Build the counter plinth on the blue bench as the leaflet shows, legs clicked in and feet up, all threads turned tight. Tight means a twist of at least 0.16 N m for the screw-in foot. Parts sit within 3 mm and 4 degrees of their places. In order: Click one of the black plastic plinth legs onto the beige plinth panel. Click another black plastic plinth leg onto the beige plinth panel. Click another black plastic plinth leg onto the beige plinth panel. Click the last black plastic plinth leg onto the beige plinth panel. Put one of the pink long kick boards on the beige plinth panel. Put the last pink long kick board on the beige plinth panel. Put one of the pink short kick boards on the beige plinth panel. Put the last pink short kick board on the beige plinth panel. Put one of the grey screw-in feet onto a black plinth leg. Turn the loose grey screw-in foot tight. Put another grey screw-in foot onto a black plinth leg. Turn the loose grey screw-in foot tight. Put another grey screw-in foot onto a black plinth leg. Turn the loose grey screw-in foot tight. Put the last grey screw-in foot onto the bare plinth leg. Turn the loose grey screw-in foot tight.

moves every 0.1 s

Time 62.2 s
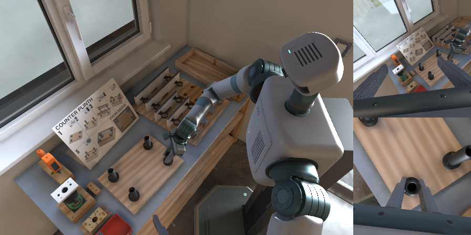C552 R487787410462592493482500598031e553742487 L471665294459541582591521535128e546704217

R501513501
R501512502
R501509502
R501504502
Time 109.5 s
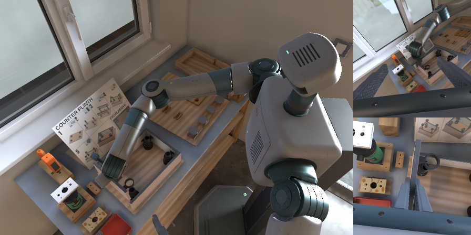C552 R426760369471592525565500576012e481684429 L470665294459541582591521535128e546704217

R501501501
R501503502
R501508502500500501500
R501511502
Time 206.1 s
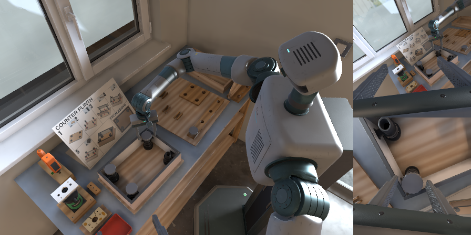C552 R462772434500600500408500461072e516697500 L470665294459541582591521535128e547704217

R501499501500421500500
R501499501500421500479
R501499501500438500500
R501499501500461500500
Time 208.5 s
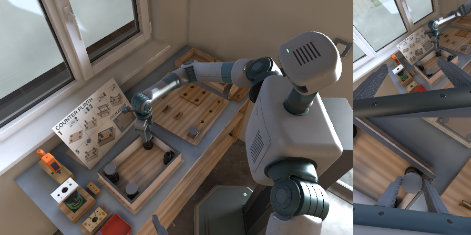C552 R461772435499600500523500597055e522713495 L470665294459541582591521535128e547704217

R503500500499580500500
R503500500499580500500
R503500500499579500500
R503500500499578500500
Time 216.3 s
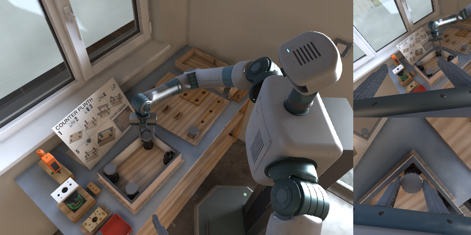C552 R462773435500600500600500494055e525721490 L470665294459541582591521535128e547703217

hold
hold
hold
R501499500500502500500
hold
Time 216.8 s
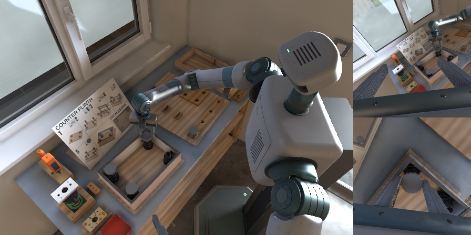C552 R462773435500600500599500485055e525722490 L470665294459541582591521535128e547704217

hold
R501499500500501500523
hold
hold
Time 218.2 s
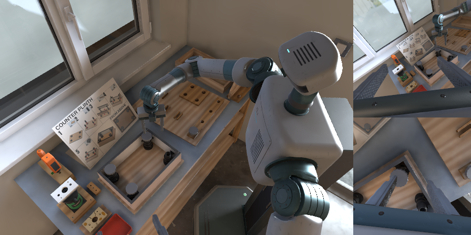C552 R472763438499600500597501524078e527709503 L470665294459541582591521535128e547704217

R542499514500453499500
R541499514500453499500
R541499514500453499500
R541500514500453499500
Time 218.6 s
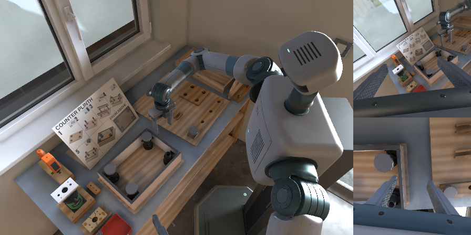C552 R483763442499600500577500564078e535704511 L470665294459541582591521535128e547704217

R541501513500453500500
R541503513500453500500
R540505513500453500500
R540507513500453499500
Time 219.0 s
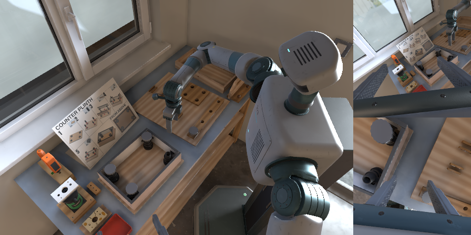C552 R497764447499600500530500595078e544699518 L470665294459541582591521535128e546704217

R539511513500453499500
R537515513500453499500
R536519512500453500500
R534522512500453500500
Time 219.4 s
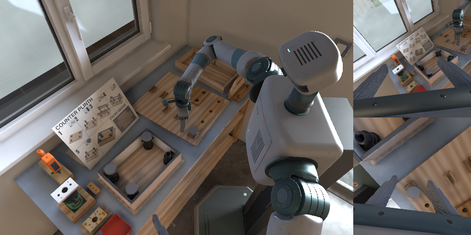C552 R509768451500600500480500598078e552695523 L470665294459541582591521535128e546704217

R536526511500454500500
R537528512500456500500
R536528512500465500500
R532524510500477500500
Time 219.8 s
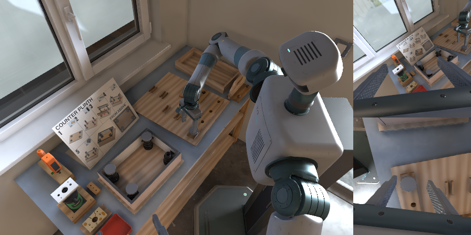C552 R518776454499600500441499581078e561692527 L470665294459541582591521535128e546704217

R523517508500488500500
R514509504
hold
hold
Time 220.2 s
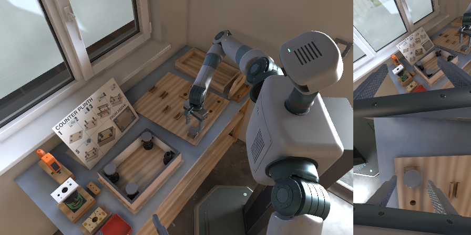C552 R525781456499600500430499571078e564691528 L470665294459541582591521535128e546703217

hold
R501506500
R502512501499500499500
R502519501
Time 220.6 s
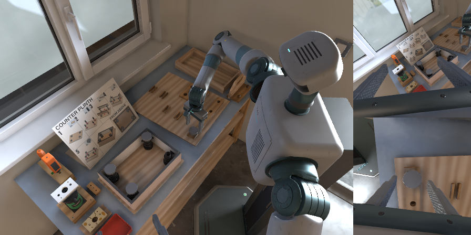C552 R525783456500600500430500571078e565692528 L470665294459541582591521535128e546704217

R502523501
R502522500
R502518500
R501511500
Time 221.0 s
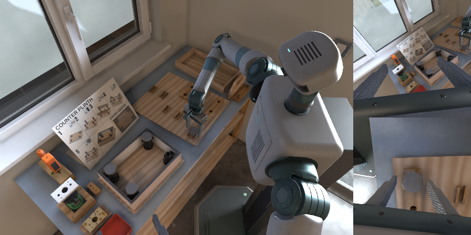C552 R526790456501600499430501571078e565695527 L470665294459541582591521535128e546703217

hold
hold
hold
R501499500500500500460
R501499500500500500460
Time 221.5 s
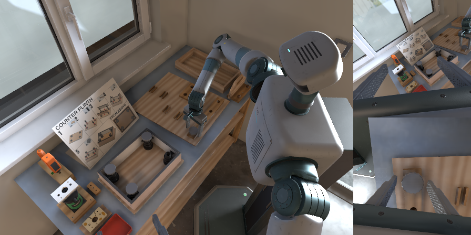C552 R526791456501600499430501571078e565695526 L470665294459541582591521535128e546703217

R501499500500500500460
R501499500500500500460
R501499500500500500490
R501499500500500500490
R501499500500500500490
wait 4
R501493500
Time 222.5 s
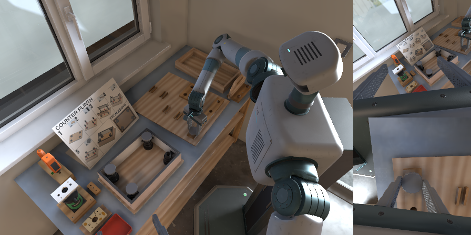C552 R526791456501600499430501571054e565695526 L470665294459541582591521535128e546703217

R500484500
R499468500500497500500
R497456501500493500500
R493451502500482500500
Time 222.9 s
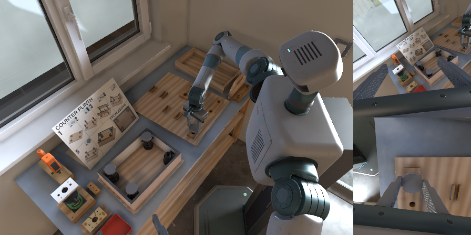C552 R525781456500600499427501568054e565692528 L470665294459541582591521535128e546704217

R488453503500471500500
R483460504500462500500
R479467505500458500500
R476474505500457500500
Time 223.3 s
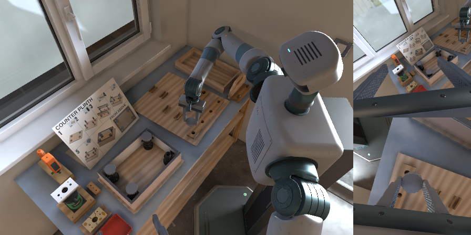C552 R520769457501600500406501535054e563686529 L470665294459541582591521535128e546704217

R474478505500457500500
R472481504500457500500e482494497
R471483505500457501500e483493497
R469486504500457501500
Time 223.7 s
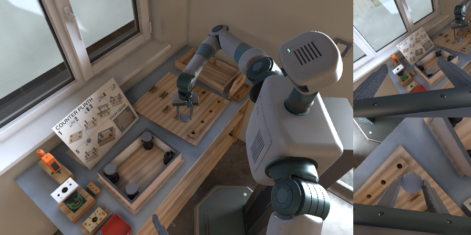C552 R511763459501600500401501490054e558683529 L470665294459541582591521535128e546704217

R468487504500457501500
R468489503500457501500
R467490502501457501500
R468492499501457501500
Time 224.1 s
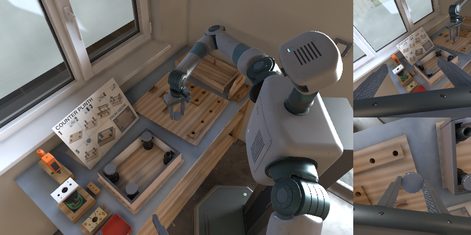C552 R502761460500600500413500451054e553683527 L470665294459541582591521535128e546703217

R468493495501456501500
R471495489500456500500
R477497481500456500500
R486499475500457500500
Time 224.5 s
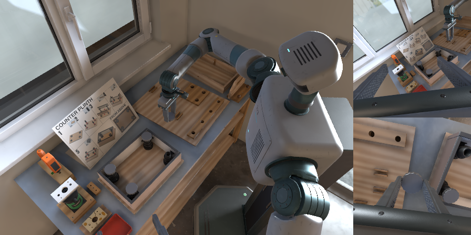C552 R492759456500600500450500414054e545684524 L470665294459541582591521535128e546703217

R496500470500457501500
R505500468500457501500e477506487
R512500468500457501500e479504488
R516501469500457500500
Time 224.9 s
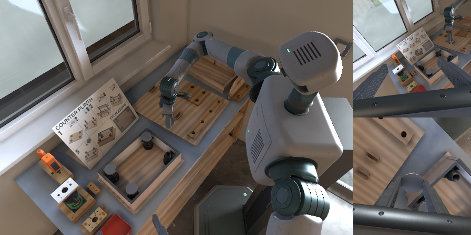C552 R492759446499600500494500400054e537687519 L470665294459541582591521535128e546704217

R518501470500457500500
R519502471500456499500
R521503471500457499500
R524504468500458499500
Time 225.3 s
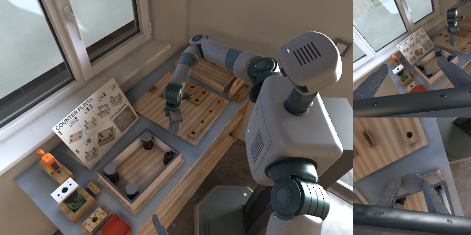C552 R498760437500600500540500408054e532689516 L470665294459541582591521535128e546704217

R527505465499461500500
R526507467499471500500
R523508472499482500500
R515506481
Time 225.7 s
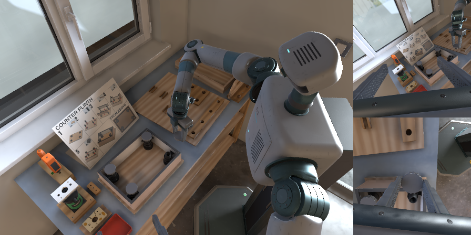C552 R505763427500600500566500425054e526693510 L470665294459541582591521535128e546704217

R509503490500496500500
hold
hold
hold
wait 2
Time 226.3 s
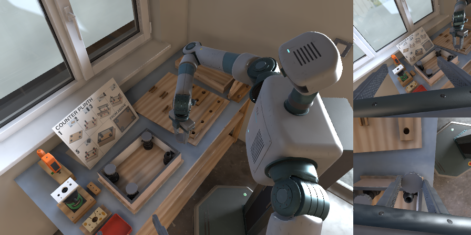C552 R507763425500600500568500426054e525695509 L470665294459541582591521535128e546704217

R495500495
R488500489
R479500481
R473500475
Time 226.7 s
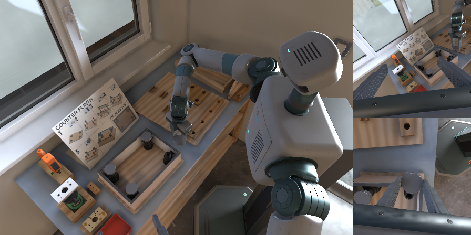C552 R503763422500600500567500426054e522695506 L470665294459541582591521535128e546704217

R469500471
R468501470
R473506475
R480511481
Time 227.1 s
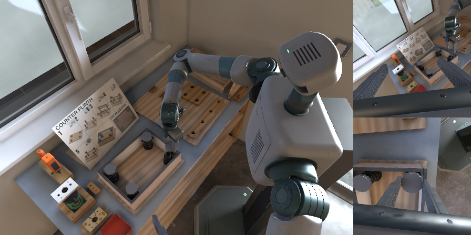C552 R493764413500600500567500426054e513697497 L470665294459541582591521535128e546704217

R488514489
R495513494
R499512498
R500510500500504501500
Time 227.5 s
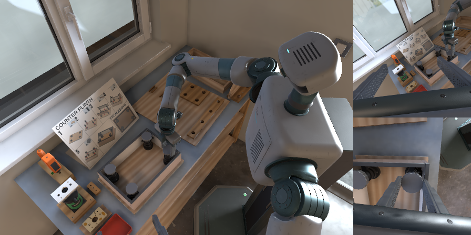C552 R491769411500600500567500426054e511700493 L470665294459541582591521535128e546704217

R500507501500523500500
R501504501500545500500
R502502501500563500500
R502501501500571500500
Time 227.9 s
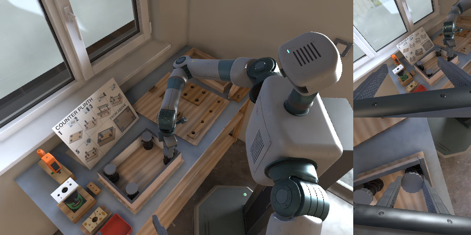C552 R490770410499600500528501404054e513704492 L470666294459541582591521535128e546704217

R502500501499574500500
R502500501499575500500
R502500501499576500500
R502500501499576500500
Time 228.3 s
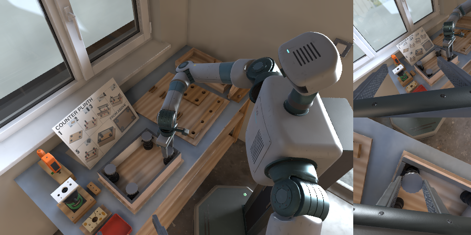C552 R490771410500600500450500413054e516711491 L470665294459541582591521535128e546704217

R502500501499576500500
R502500501499576500500
R502500500499576500500
R501500500499576501500e516528488
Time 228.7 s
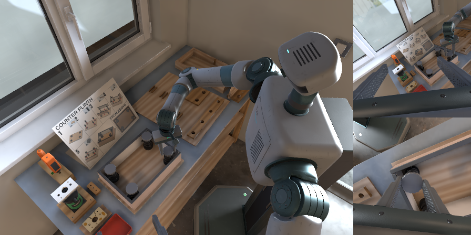C552 R490771410500600500403500477054e520718489 L470665294459541582591521535128e546704217

R501500501499576501500
R501500501499576501500
R501500501499576501500
R501500501500576501500e519531480
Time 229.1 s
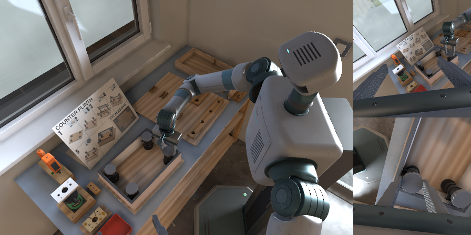C552 R490771410500600500417500555054e525727484 L470665294459541582591521535128e546704217

R501500501500576501500
R501500501500576501500e514522484
R501500501500576501500e508512491
R501500501500576500500e502504497
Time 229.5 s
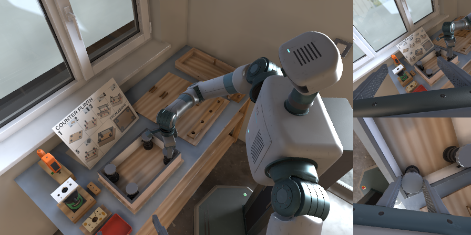C552 R490771410500600500483500599054e530734479 L470665294459541582591521535128e546703217

R501500501500576500500e501502499
R501500501500576500500e500501499
R501500501500576500500e500500499
R501500501500576500500e499500499
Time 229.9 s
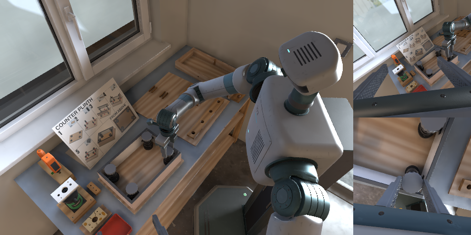C552 R490771410500600499560501580054e531735479 L470665294459541582591521535128e546703217

R502500502500576500500e499500500
R502500502500572500500e499500500
R502500502500553500500
R501500501500531500500
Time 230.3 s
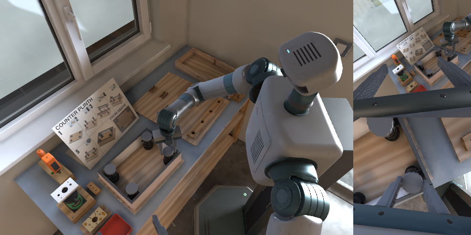C552 R490771410499600500598501521054e531735479 L470666294459541582591521535128e546704217

hold
hold
hold
hold
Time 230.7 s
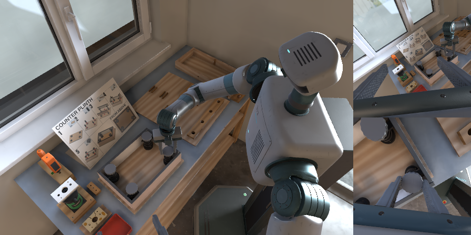C552 R490771410499600500599501515054e531735479 L470665294459541582591521535128e546704217

R501500501500500500518
hold
hold
hold
R501499501500496500500e495493505
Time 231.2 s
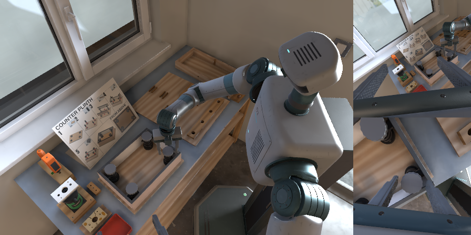C552 R490771411500600500599501515072e531736479 L470665294459541582591521535128e546704217

R501499500500477500500e480469521
R501499501500455500500e473455529
R501499502500437500500
R501499502500427499500
